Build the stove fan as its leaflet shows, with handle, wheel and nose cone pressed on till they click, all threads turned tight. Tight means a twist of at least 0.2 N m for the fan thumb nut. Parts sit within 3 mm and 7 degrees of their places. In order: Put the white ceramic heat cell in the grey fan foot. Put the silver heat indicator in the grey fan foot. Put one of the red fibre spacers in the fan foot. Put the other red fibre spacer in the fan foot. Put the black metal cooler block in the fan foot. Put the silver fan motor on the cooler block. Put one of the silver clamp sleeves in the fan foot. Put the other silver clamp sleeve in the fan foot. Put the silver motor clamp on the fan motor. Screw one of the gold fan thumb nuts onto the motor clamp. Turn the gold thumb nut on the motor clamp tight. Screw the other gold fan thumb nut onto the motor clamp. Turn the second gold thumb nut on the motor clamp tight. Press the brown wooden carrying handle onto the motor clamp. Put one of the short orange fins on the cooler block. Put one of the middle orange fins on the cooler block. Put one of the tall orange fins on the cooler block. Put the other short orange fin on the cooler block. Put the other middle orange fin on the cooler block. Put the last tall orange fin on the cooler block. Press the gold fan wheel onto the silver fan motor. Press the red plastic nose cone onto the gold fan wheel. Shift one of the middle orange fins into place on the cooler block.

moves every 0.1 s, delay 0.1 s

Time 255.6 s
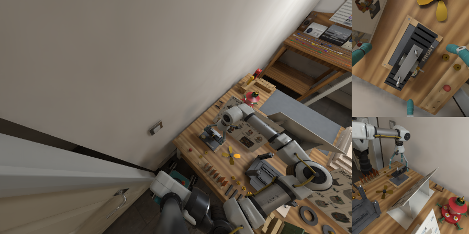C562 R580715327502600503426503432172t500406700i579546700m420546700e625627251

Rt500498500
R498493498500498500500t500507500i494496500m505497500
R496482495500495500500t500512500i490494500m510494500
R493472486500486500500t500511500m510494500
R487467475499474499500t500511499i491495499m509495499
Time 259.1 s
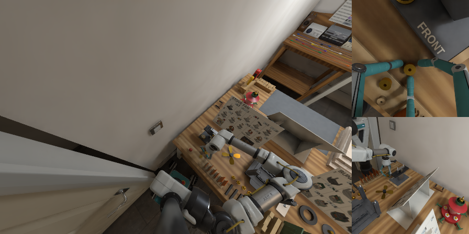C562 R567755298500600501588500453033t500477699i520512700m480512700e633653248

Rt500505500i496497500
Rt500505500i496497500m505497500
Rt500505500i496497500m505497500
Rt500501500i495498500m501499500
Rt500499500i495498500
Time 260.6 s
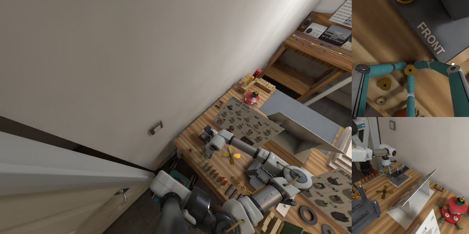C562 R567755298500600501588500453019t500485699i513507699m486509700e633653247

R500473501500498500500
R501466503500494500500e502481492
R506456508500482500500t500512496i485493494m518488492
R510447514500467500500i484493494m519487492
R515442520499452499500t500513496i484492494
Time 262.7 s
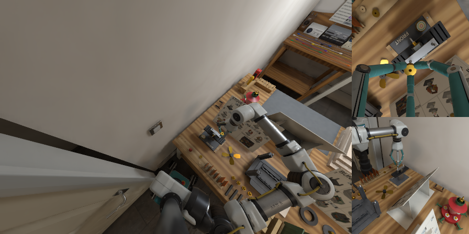C562 R587705322500600501547499588018t500485699i513507699m485509700e631634244

R496509501
R497511501
R499515499
R499518499t499515495i480491492m523485490
R499520499
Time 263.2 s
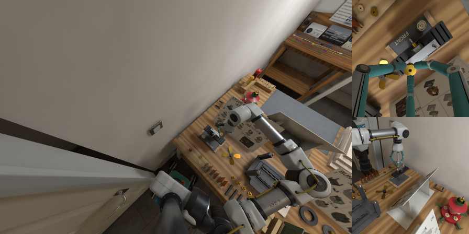C562 R587710323501600501547499588018t500485699i513507699m486509699e631636246

R500522500
R500517500
Rt500509497i489492495m517492493e502500498
Ri490493496m517493494
hold
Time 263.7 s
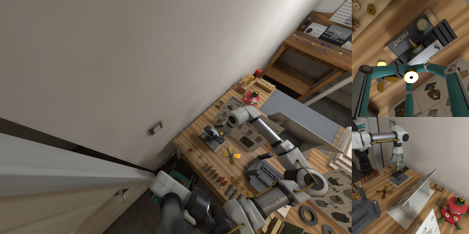C562 R587714323502600500547499588000t500494696i504503695m492503697e631638247

Ri489493496
hold
R499500499
R499494499
R499487499
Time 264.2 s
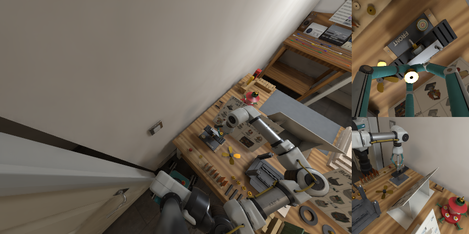C562 R587714323502600500547499588000t500494696i504503696m492503697e631637246

R498482499i488494495m518491493
R498478500
R497476500i486494493m517491492
R497481500t500508498i487493495m517492493
R498490500t500506499i490494496m512494495
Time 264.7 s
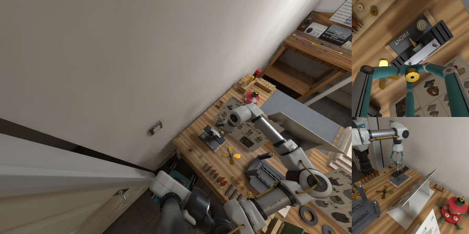C562 R586707322501600500547499588000t500496696i503502696m496501697e630634246

Rt500493504i505502504m497503503
Rt500498503i501500503m501501502
hold
Rt500504500i496498500m504498500
R498499499t500505500
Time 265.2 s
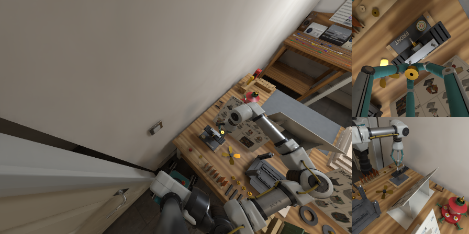C562 R587706322501600500547499588001t500492700i506503700m494503700e630634246

R494500495t500505498i492495497m508495497
R489503490t500510495i486492493m514492493
R482514483t500506497i490494495m510494495
R477526477t500507497i489494495m511494495
R473539473t500507498e505515496
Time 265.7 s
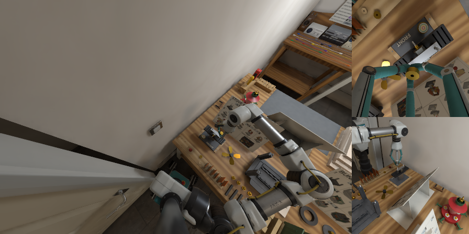C562 R583709319502600500547499588000t500494699i504502699m495502699e631635245

R471546472e504517499
R471550472e503518501
R472553472t500508497i489494495
R474555475
R476556477t500509497i488493495m512493495
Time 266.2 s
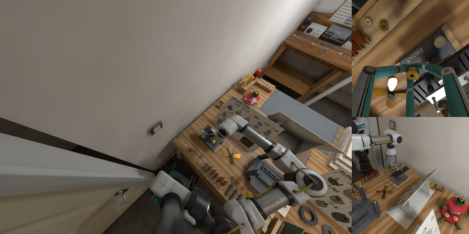C562 R572729308502600500547499588000t500494699i504502699m495502699e632643246

R480552482
R485547486
R490536491t500510496i485492493m515492493
R494527494t500511496i484491493m516491493
R497520498
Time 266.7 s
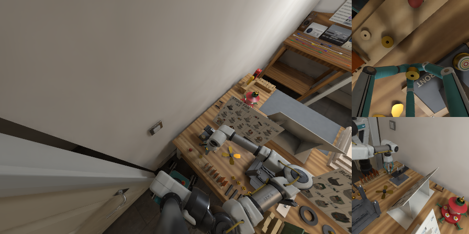C562 R566749301502600500547499588000t500495699i504502699m496502699e632653249

R498517499i485491493m515491493
Rt500506497i490494495m510494495
R499506499t500498499i500500498m501500498
R499501500t500493501i506504500m494504500
Ri506504500m494504500
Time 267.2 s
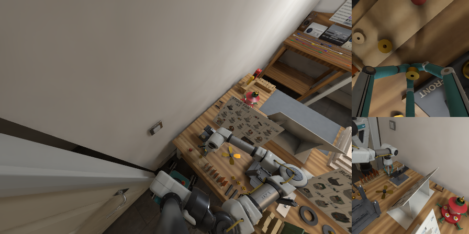C562 R565754301501600500547499588000t500493698i505503699m495502699e631656250

Rt500495501
Rt500498500i503502500m497502500
Rt500496500i503502500m496502500
Rt500497500m497502500
Ri502501500
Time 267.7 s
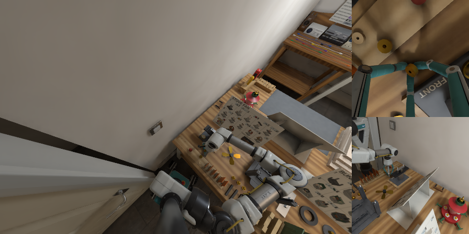C562 R565754301501600500547499588018t500484700i513508699m486508699e632656250

Rt500498500i503501500m498501500
Rt500498500m498501500
hold
hold
Rt500497500i502502500m498501500
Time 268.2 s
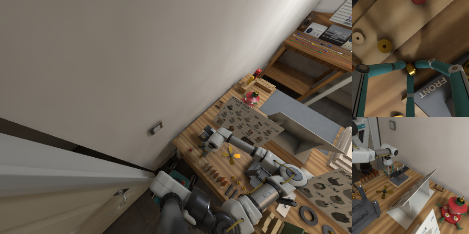C562 R565754301501600500547499588023t500482700i516509699m484509699e632656250

Rt500495500i504503500m496502500
hold
hold
hold
hold
Rt500495500i505503500m495503500
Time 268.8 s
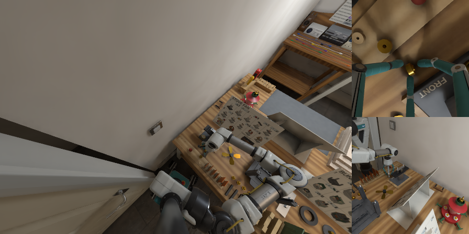C562 R565754301501600500547499588033t500477700i520512699m480511699e632656250

hold
Ri504502500
hold
R500497500
R503494502
R506492504
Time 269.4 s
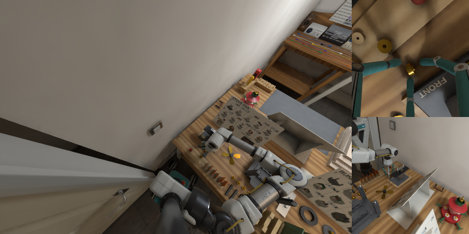C562 R566754301501600500547499588043t500472700i525514699m475514700e632655249

R507492505e502492495
R508493506e501493496
R508494507e502496495
R507496507
R504497507
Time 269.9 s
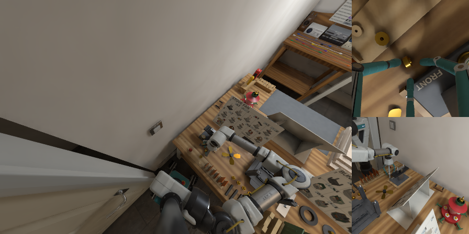C562 R569752304501600500547499588043t500472700i525514699m475514700e632653248

R500498506
R497498506
R496499505
R496499505m500503501
R495499504
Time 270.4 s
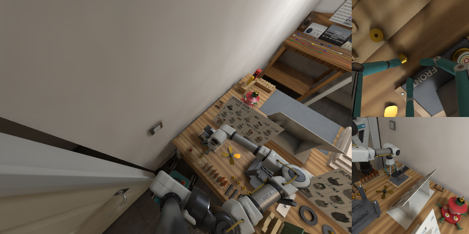C562 R570751306501600500547499588043t500472700i525514699m475513699e632653250

R495499505
R496497504m500502500
R497492502
R495490499m500500499
R491490496m500499500
